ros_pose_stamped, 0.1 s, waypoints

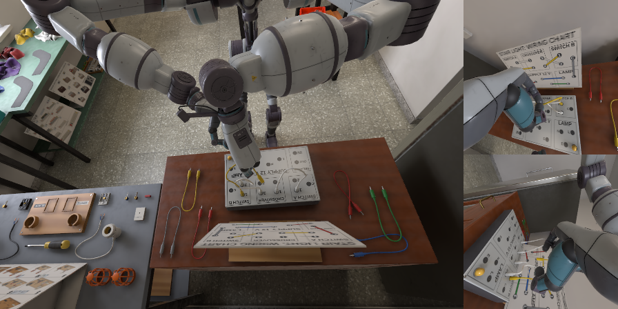R 644 -110 196, 77 14 -62, 2 97 24, 28, tips 24 25 133, 25 91 134, 9 54 93. L 745 -81 253, -22 -12 -97, -84 -48 25, 0, tips 24 -49 134, 28 -65 136, 9 -56 79. Base. Camera 1030 -27 799, -49 -12 -86, 3 99 -16
right_pose: {position: {x: 0.6437, y: -0.1104, z: 0.1955}, orientation: {x: 0.062, y: 0.898, z: 0.107, w: 0.422}}
right_gripper: {position: 0.0277}
right_thumb: {thumb_x: 0.0243, thumb_y: 0.0246, thumb_z: 0.1330}
right_index: {index_x: 0.0250, index_y: 0.0914, index_z: 0.1344}
right_middle: {middle_x: 0.0086, middle_y: 0.0541, middle_z: 0.0930}
left_pose: {position: {x: 0.7452, y: -0.0810, z: 0.2527}, orientation: {x: 0.858, y: -0.498, z: -0.064, w: 0.110}}
left_gripper: {position: 0.0000}
left_thumb: {thumb_x: 0.0242, thumb_y: -0.0491, thumb_z: 0.1343}
left_index: {index_x: 0.0277, index_y: -0.0648, index_z: 0.1359}
left_middle: {middle_x: 0.0090, middle_y: -0.0557, middle_z: 0.0785}
base: {forward: 0.0000, left: 0.0000, turn_left: 0.000}

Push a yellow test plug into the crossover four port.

right_pose: {position: {x: 0.6440, y: -0.1102, z: 0.1954}, orientation: {x: 0.062, y: 0.899, z: 0.107, w: 0.421}}
right_gripper: {position: 0.0281}
right_thumb: {thumb_x: 0.0239, thumb_y: 0.0245, thumb_z: 0.1338}
right_index: {index_x: 0.0250, index_y: 0.0913, index_z: 0.1344}
right_middle: {middle_x: 0.0086, middle_y: 0.0541, middle_z: 0.0931}
left_pose: {position: {x: 0.7435, y: -0.0807, z: 0.2524}, orientation: {x: 0.858, y: -0.498, z: -0.065, w: 0.110}}
left_gripper: {position: 0.0002}
left_thumb: {thumb_x: 0.0265, thumb_y: -0.0666, thumb_z: 0.1239}
left_index: {index_x: 0.0309, index_y: -0.0496, index_z: 0.1258}
left_middle: {middle_x: 0.0090, middle_y: -0.0554, middle_z: 0.0787}
